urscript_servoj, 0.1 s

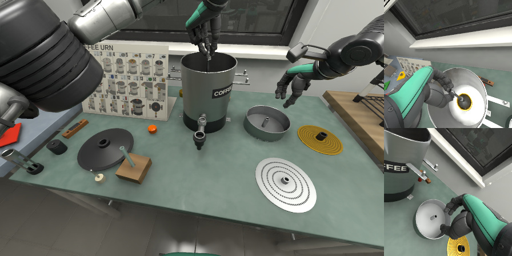R joints 102 68 -75 110 -115 74 -134, 591 -278 909, 3 -1 -100, 100 -4 3, 32, tips 15 23 124, 24 70 125, 6 70 125, -10 40 66, -21 39 60. L joints 119 -1 -77 51 56 -97 87, 688 -33 1022, 10 -17 -98, -80 -60 2, 8, tips 15 -34 124, 24 -57 125, 6 -58 125, -10 -43 56, -22 -42 51. Torso joints 135. Base. Head 2 30. Camera 209 3 1169, 69 3 -72, 3 -100 -1
servoj([1.7747, 1.1898, -1.3030, 1.9260, -2.0028, 1.2874, -2.3446]) # right
rq_move(171) # right
set_thumb([0.015, 0.023, 0.124]) # right
set_index([0.024, 0.070, 0.125]) # right
set_middle([0.006, 0.070, 0.125]) # right
set_ring([-0.010, 0.040, 0.066]) # right
set_little([-0.021, 0.039, 0.060]) # right
servoj([2.0745, -0.0246, -1.3392, 0.8922, 0.9767, -1.6845, 1.5250]) # left
rq_move(233) # left
set_thumb([0.015, -0.034, 0.124]) # left
set_index([0.024, -0.057, 0.125]) # left
set_middle([0.006, -0.058, 0.125]) # left
set_ring([-0.010, -0.043, 0.056]) # left
set_little([-0.022, -0.042, 0.051]) # left
set_torso([0.135])
set_base([0.000, 0.000, 0.0000])
set_head([0.0356, 0.5305])

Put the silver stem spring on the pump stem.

set_little([-0.021, 0.038, 0.060]) # right
servoj([2.0506, -0.0006, -1.3731, 0.9398, 0.9852, -1.6663, 1.5597]) # left
rq_move(255) # left
set_thumb([0.015, -0.043, 0.121]) # left
set_index([0.023, -0.054, 0.124]) # left
set_middle([0.006, -0.052, 0.122]) # left
set_ring([-0.011, -0.043, 0.056]) # left
set_little([-0.022, -0.042, 0.050]) # left
set_base([0.000, 0.000, -0.0002])
